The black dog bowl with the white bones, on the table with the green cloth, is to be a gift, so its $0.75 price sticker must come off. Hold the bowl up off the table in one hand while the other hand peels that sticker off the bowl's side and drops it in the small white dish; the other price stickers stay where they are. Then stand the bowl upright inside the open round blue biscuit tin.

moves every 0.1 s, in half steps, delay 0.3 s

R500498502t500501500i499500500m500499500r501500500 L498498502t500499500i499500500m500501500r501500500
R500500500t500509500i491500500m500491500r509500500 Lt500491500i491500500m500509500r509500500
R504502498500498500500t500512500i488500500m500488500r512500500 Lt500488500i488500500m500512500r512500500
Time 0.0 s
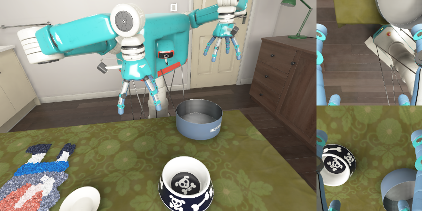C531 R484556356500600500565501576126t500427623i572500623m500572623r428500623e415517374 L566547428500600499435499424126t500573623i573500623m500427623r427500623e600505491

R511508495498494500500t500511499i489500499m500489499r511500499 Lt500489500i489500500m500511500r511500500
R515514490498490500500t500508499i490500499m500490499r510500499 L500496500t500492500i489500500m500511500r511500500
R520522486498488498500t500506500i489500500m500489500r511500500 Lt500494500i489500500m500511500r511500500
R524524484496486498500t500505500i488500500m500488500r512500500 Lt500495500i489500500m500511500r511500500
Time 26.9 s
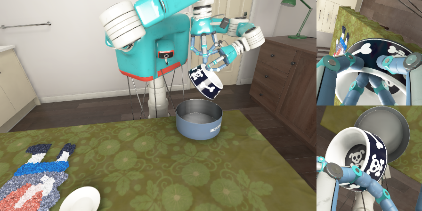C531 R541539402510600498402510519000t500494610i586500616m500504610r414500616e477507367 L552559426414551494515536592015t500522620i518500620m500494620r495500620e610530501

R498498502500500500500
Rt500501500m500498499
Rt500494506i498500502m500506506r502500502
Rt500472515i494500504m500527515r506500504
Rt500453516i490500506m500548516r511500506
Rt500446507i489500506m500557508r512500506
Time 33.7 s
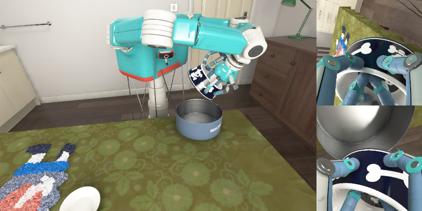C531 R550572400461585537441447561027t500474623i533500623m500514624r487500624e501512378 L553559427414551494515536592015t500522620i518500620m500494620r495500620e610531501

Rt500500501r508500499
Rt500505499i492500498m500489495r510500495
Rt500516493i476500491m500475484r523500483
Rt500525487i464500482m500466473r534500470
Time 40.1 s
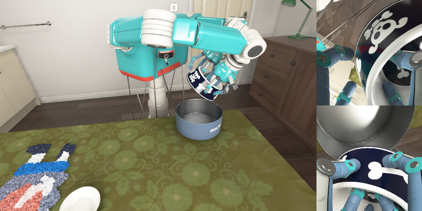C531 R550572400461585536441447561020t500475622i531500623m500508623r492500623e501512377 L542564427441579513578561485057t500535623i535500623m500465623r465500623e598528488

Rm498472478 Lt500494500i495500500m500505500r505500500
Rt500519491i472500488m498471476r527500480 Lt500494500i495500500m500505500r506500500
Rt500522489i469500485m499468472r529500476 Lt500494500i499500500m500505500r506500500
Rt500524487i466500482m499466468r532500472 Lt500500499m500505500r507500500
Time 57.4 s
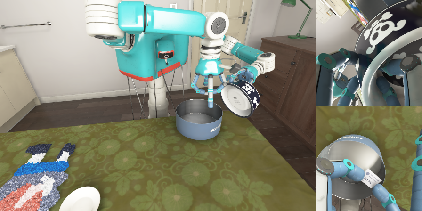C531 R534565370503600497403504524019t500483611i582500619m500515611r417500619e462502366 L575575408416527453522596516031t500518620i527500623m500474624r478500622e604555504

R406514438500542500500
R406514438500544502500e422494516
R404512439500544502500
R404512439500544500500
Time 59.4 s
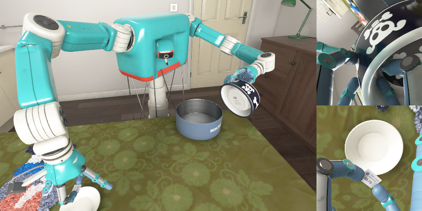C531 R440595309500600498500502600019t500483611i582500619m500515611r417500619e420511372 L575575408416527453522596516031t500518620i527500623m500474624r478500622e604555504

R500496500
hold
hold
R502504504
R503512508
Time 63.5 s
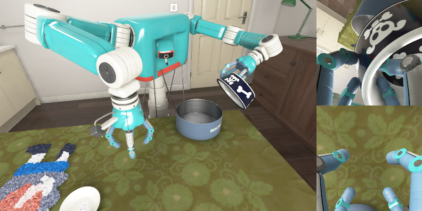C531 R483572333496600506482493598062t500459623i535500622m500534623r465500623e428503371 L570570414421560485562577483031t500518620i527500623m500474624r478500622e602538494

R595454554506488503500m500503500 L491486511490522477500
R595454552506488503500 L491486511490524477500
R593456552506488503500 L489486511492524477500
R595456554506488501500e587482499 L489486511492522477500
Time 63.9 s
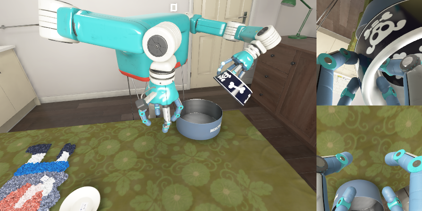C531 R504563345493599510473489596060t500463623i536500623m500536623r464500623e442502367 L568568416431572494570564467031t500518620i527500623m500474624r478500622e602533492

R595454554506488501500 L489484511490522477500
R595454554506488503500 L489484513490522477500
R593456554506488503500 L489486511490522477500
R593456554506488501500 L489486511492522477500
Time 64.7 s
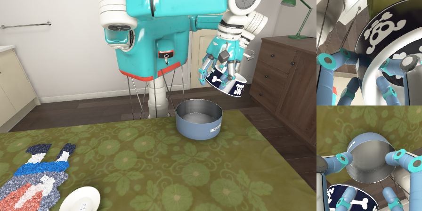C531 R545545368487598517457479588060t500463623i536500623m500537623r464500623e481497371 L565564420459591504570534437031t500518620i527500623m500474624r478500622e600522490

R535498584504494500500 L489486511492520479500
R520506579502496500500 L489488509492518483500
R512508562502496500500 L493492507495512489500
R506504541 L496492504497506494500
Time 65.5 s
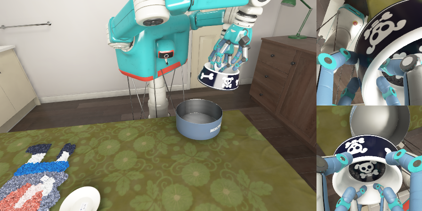C531 R559544393484597519450475583060t500463623i536500623m500537623r464500623e497496379 L562561423481598503559514420031t500518620i527500623m500474624r478500622e599515489

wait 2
R496504502500500498500t500501500i498500500m500499500r502500500e496494500
R494512501502500496500t500508498i488500497m500489497r512500497e492498495
R492524501503500494500t500503500i497500500m500497500r504500500e483512486
R490534501505500492500t500506499i491500498m500491498r509500498
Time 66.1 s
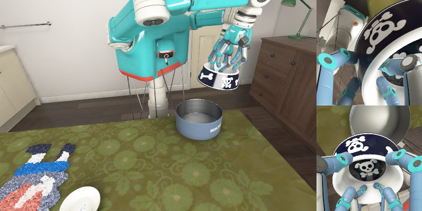C531 R559545394484597520450475583060t500464623i536500623m500536623r464500623e496496379 L562561423481598503559514420031t500518620i527500623m500474624r478500622e599515489

R490540501505502492500t500513496i482500494m500482494r519500493
R490538501503502492500t500499501i503500501m500502501r497500501
R492536503t500495502
R494532503
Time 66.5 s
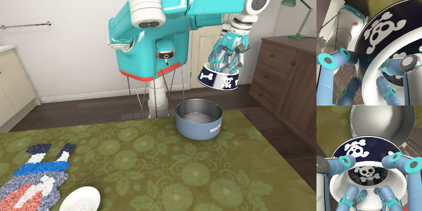C531 R558551393488597522449475582045t500470622i528500622m500528621r473500622e492499376 L562561423481598503559514420031t500518620i527500623m500474624r478500622e599515489

R496524504
R496512502
R496504502
L498494502498500500500
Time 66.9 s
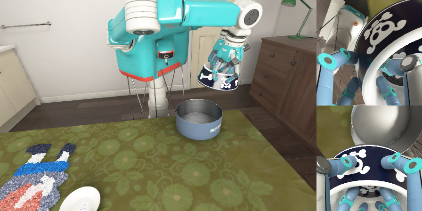C531 R557559394491597523449476582050t500468623i532500623m500532623r469500623e491502374 L562561423481598503559514420031t500518620i527500623m500474624r479500622e599515489

hold
Rt500504500i496500500m500496500r505500500 L500496502
Rt500505500i495500500
Rt500505500i495500500m500495500r506500500
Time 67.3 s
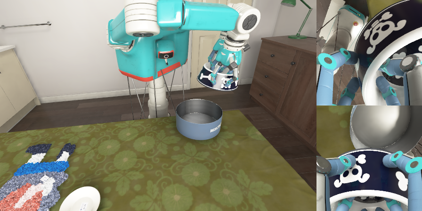C531 R556560394491597523449476582051t500468623i532500623m500532623r468500623e490503374 L562561423482598503559514420031t500518620i527500623m500474624r479500622e599515489

Rt500499500i498500500m500495500r506500500
Ri501500500m500495500r506500500
Ri501500500m500495501r506500500
Rm500495500r506500500
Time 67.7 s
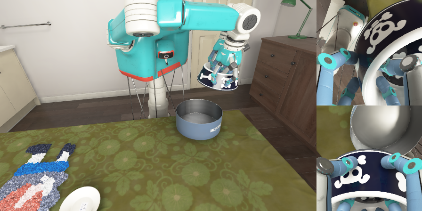C531 R556560394491597523449476582043t500471624i529500623m500527623r474500623e490503374 L562561424482598503559514420031t500518620i527500623m500474624r479500622e599515489

Rm500495500r506500500
Rm500494500r506500500
Rm500495500r506500500
Rm500494500r506500500
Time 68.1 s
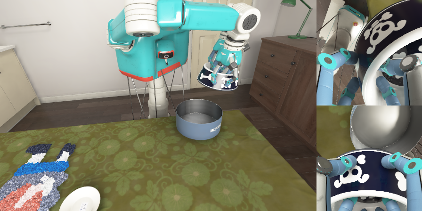C531 R556560394491597523449476582039t500469623i530500623m500521623r481500624e490503374 L562561424482598503559514420031t500518620i527500623m500474624r479500622e599515489

Rm500494500r502500500
Rm500494500r501500499
Rt500506498i492500497m500492496r510500495
Rt500516494i477500491m500480487r524500486
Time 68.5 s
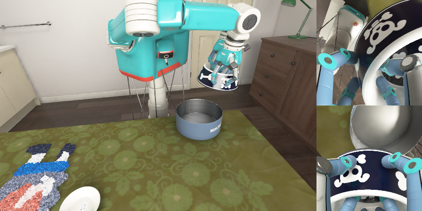C531 R557560394491597523449476582034t500469623i531500624m500516624r485500624e490503374 L562561423482598503559514420031t500518620i527500623m500474624r479500622e599515489

Rt500525488i465500481m500469475r533500475
Rt500524489i464500480m500470477
Rt500518493i470500486m500477484r525500483
hold
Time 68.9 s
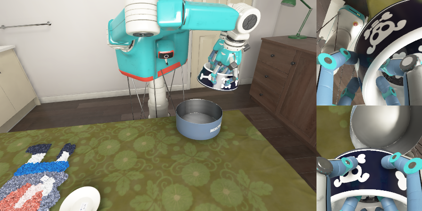C531 R556560394490597523449476582027t500472622i530500623m500512622r489500623e490503374 L562561423482598503559514420031t500518620i527500623m500474624r479500622e599515489

Rt500519492i468500485m500476483r527500482
Rt500522490i465500481m500473479r529500478
Rt500525487i461500476m501469474r533500472 Lr532500479
Lt500490494i472500485m500530483r524500486
Rm501469475r533500473 Lt500504500i490500496m500510495r505500497
Ri462500477m500468473r534500471 Lt500514503i504500500m500495499r490500501
Rt500523489i465500481m500471477r531500475 Lt500516503i507500500m500493499r487500501
Rt500518493i471500487m500477484r526500482 L498498502t500514502i508500500m500491500r486500501
Lt500505501i505500501m500495501r492500501
Lt500500501i501500500r498500500
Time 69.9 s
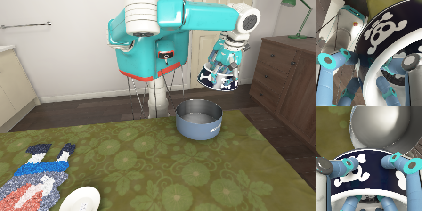C531 R556560394490597523449476582026t500473622i530500623m500512622r489500623e490503374 L562561423482598503559513420040t500527622i528500623m500473623r475500622e599515489

L500496502t500498500r501500500
L500490500i499500500m500501500
L500482500
L502468500r501500500
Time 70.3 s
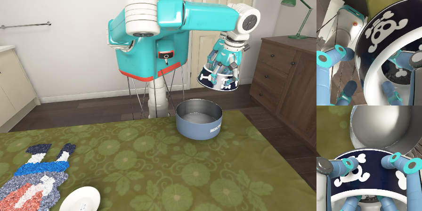C531 R556560394491597522449476582027t500472622i530500623m500512622r489500623e490503374 L562561423482598503559513420055t500534624i534500623m500466623r465500623e599515489

L504456502
L506446505
L508444505
L508452505
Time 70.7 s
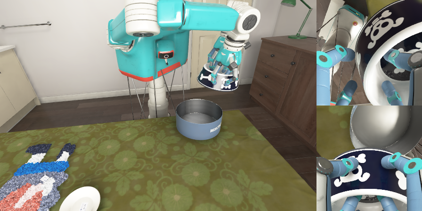C531 R556560394491597522449476582027t500472622i530500623m500512622r489500623e490503374 L563557423481598503559513420053t500533623i533500623m500467623r466500623e599512489

L504466504
L500480502
hold
hold
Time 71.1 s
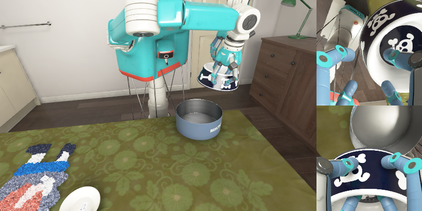C531 R556560394491597522449476582027t500472622i530500623m500512622r489500623e490503374 L565546424481598503559513420053t500533623i533500623m500467623r467500623e598507490

hold
R488502497496496498500 L500498516
R477512491492492495500 L500498534
R458526483487488491500 L500498558
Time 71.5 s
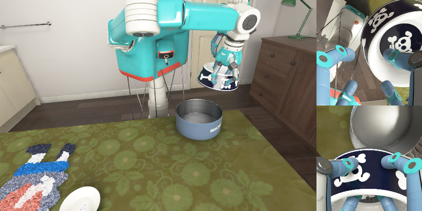C531 R557560394491597522449476582027t500472622i530500623m500512622r489500623e490503374 L565545424481598503559513420053t500533623i533500623m500467623r467500623e598506490

R442536476481486488500 L500498576e547508551
R433538471479486490500 L501496585e548512557
R437536471483486490500 L501496583502500500500e542504559
R450528479489490493500 L501498564e529500545
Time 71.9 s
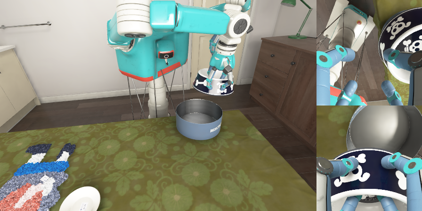C531 R548567390495599512441488580027t500472622i530500623m500512622r489500623e482502370 L565545435482598502559513420053t500533623i533500623m500467623r467500623e606507498

R465516486492494495500 L500498542e517500528
R483506492 L500498522e509504513
hold
hold
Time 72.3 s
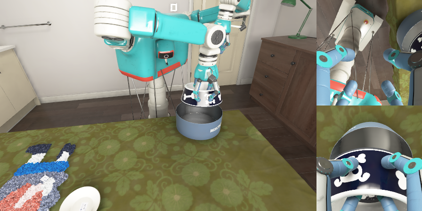C531 R538573384500600501435499576027t500472622i530500623m500512622r489500623e471503367 L565545449482598503559513420053t500533623i533500623m500467623r467500623e613507508

R500494502
hold
hold
hold
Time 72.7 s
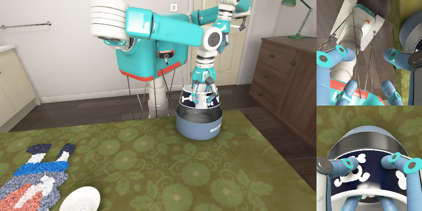C531 R537574384500600500435500576027t500472622i530500623m500512622r489500623e470503367 L566545450481598503559514420053t500533623i533500623m500467623r467500623e613508508

R500494502
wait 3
R500504504500498500500
R501514506
R501528508500498502500
R501540506
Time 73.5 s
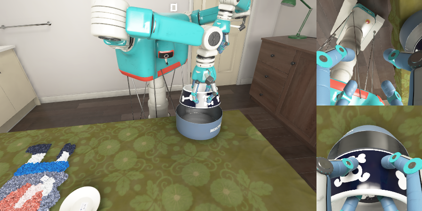C531 R538575384500600500434500575027t500472622i530500623m500512622r489500623e471503367 L566545449481598503559514420053t500533623i533500623m500467623r467500623e613508508

R500550504
R498552504
R497548506
R499544506
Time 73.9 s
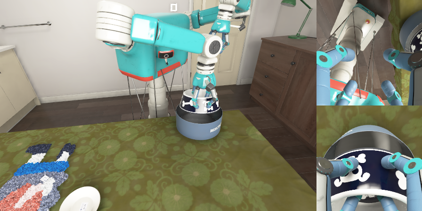C531 R538583385499600500434499575027t500472622i530500623m500512622r489500623e474507366 L566545449481598503559514420053t500533623i533500623m500467623r467500623e613508508

R499542508
R499540508e514518501
R497536506496500500500
R500528504492500499500
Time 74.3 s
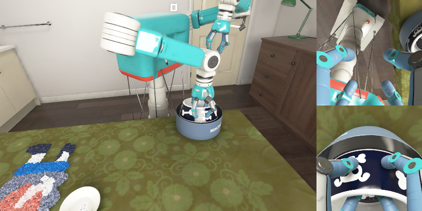C531 R538594386499600500434499575027t500472622i530500623m500512622r489500623e476513366 L566545449481598503559514420053t500533623i533500623m500467623r467500623e613508508

R500522504484500500500
R500518504478500502500
R500514504476500501500t500521491i469500484m500474481r528500479
R498514502474500501500t500520491i470500485m500477483r526500480
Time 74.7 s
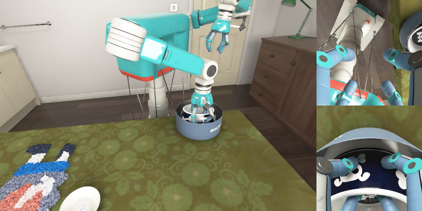C531 R538602387498600491434506575026t500472623i529500623m500511622r489500623e480516367 L565545449481598503559514420053t500533623i533500623m500467623r467500623e613508508

R498514502472500501500t500523489i467500482m500475480r528500478
R498514502474500501500t500527486i464500479m500473477r530500475
R498510502480500502500t500528486i462500477m500473478r531500475
R498508500486500502500m500475480r530500475
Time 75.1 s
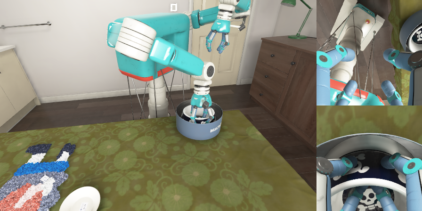C531 R538605386497597475434517573026t500470623i530500624m500509620r491500621e486517369 L566545450481598503559514420053t500533623i533500623m500467623r467500623e613508508

R498504500490500501500i461500476m500476482
hold
Rt500529485m500477483r529500476
hold
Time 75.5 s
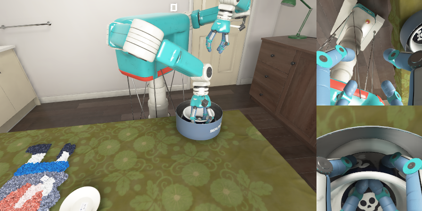C531 R538607386497594466434523571025t500469624i531500624m500507618r492500621e490518370 L566545450481598503559514420053t500533623i533500623m500467623r467500623e613508508

hold
Ri460499475m501478484r529499476
hold
Ri460499475m501478485r529499477
Ri460498475m501478485r529499477
Ri460498475m501478485r529498477
Ri460498475m501479485r529498477
Ri460498475m501479486r529498477
Ri460498475m501479486r529498477
Ri460498475m501479486r529498477
Ri460498475m502479486r529498477
Ri460497474m502479486r529498477
Ri460497474m502480486r529497477
Ri460497474m502480487r529497477
Rt500516494i477498490m501489494r516498490
Rt500500499i499500500m500499500r501500500
Rt500499500i501500500m500501500r499500500
Rt500498500i502500500m500503500r497500500
Rt500497500i503500499m500504500r496500500
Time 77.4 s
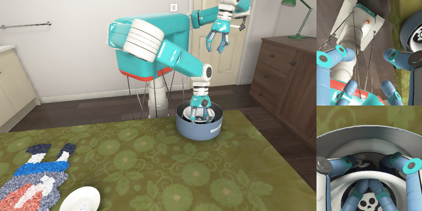C531 R538607386497594466434524571025t500468624i531500624m500507619r492500621e490518371 L566545450481598503559514420053t500533623i533500623m500467623r467500623e613508508

Rt500496500i504500499m500512502r489500501
R498496502t500496499i503500499m500519503r481500502
Rt500500499i500500499m500517503r483500502
Rt500503499i496500499m500512502r488500501
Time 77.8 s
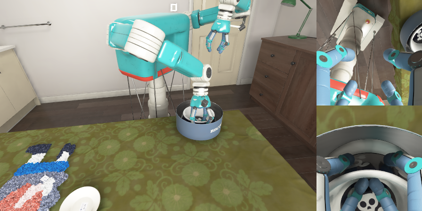C531 R538607386496593465434524571032t500465624i535500624m500510619r489500621e491518371 L566545450481598503559514420053t500533623i533500623m500467623r467500623e613508508

Rt500506500i495500500m500507502
hold
Rt500504499i493500498m500493498r508500498
Rt500509497i484500495m500483495r517500495
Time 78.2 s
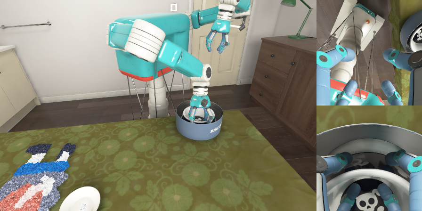C531 R538607386496593464434524571050t500464623i534500623m500528622r471500623e491518371 L566545450481598503559514420053t500533623i533500623m500467623r467500623e613508508

R500496502t500511496i482500493m500482493r519500493
R500492504t500507498i489500496m500491497r509500497
R500486504t500504500i493500499m500497500r502500501
R500474504t500502500i497500500m500500501r498500502
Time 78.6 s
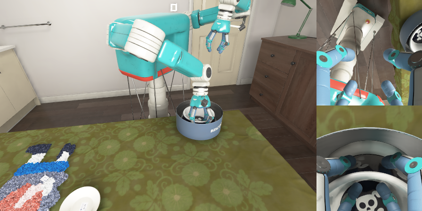C531 R538607386496593464434524571033t500472621i526500621m500518619r484500619e491518371 L566545449481598503559514420053t500533623i533500623m500467623r467500623e613508508

R500462504t500500501i499500501m500502502r496500503
R499450506t500501500i498500500m500501501r497500502
R497442506t500496502i506500502m500513503r486500503e494460503
R499430506t500496501i507500501r487500502
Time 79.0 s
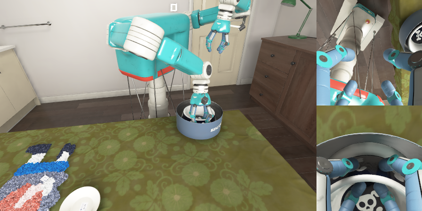C531 R538602386497593464434524571032t500473622i525500622m500518620r483500620e490515371 L566545449481598503559514420053t500533623i533500623m500467623r467500623e613508508

R499418508500500502500i506500501
R499410508 L498496502
R499410508
R501422508r499500500
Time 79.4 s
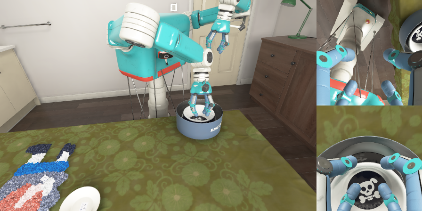C531 R538586388496593464433524571048t500469623i530500623m500530623r470500623e487506371 L566545450481598503559514420053t500533623i533500623m500467623r467500623e613508508

R501442506
R500466504
R498486502
hold
